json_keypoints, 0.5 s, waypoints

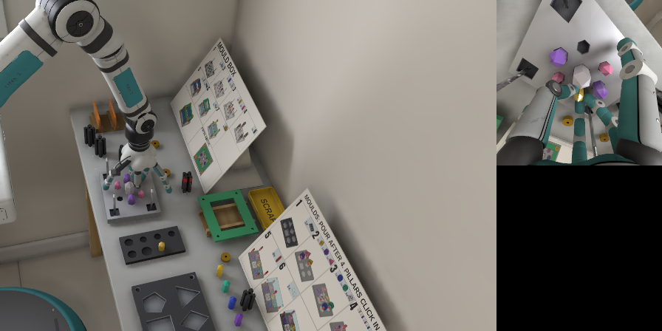R 500 138 40, 0 0 -100, 30 95 0, 14, tips 0 -15 147, 89 -29 145, 8 12 146, -8 13 147, -90 -29 145. Base. Camera 204 -952 1335, 36 60 -72, 92 -36 15
{"arm": {"points": [499.8, 138.1, 159.6, 494.3, 121.6, 39.7, 504.7, 154.1, 39.6], "thumb": [0.0, -15.1, 146.6], "index": [89.3, -29.1, 145.4], "middle": [8.1, 11.8, 145.6], "ring": [-8.5, 13.3, 146.9], "little": [-89.6, -29.3, 145.0]}, "base": [0.0, 0.0, 0.000]}

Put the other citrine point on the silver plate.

{"arm": {"points": [499.9, 138.8, 170.9, 492.7, 117.0, 51.0, 506.5, 160.2, 50.9], "thumb": [0.0, -20.5, 146.4], "index": [109.7, -35.6, 132.2], "middle": [11.4, 16.6, 145.5], "ring": [-12.7, 17.6, 146.2], "little": [-110.9, -36.3, 130.3]}, "base": [-0.2, -0.2, 0.000]}
